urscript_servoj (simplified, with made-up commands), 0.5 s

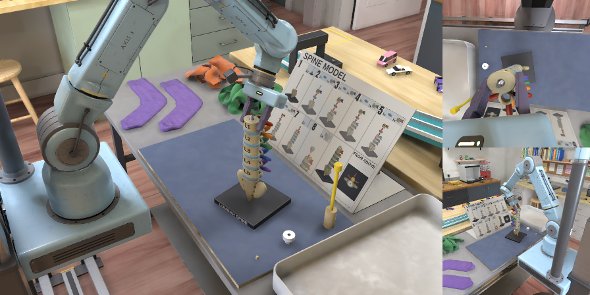R joints 5 32 1 104 -37 88 -40, 465 -66 279, -49 -14 -86, -27 96 0, 41. Torso joints 574. Base. Camera -48 -874 871, 39 72 -58, 87 -49 -2
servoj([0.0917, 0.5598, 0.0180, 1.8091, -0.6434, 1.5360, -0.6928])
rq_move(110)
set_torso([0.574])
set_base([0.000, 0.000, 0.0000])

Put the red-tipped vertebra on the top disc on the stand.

servoj([0.0951, 0.5627, 0.0202, 1.8081, -0.6394, 1.5379, -0.6997])
rq_move(70)
